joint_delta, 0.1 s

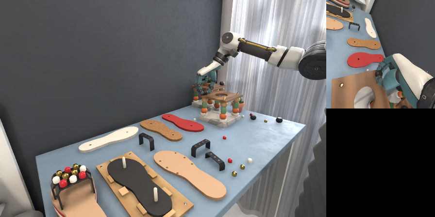R joints 22 28 87 47 -78 -33, 525 -352 148, -1 0 -100, 84 54 -1, 17, tips 15 32 123, 23 64 125, 7 65 124, -10 40 62, -21 39 56. Torso joints 439. Base. Camera 234 409 346, 55 -77 -33, -82 -57 -4

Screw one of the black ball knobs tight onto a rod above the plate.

R446445573277550794485t503523491i498487495m499487495r500500497l500500498 B500500500
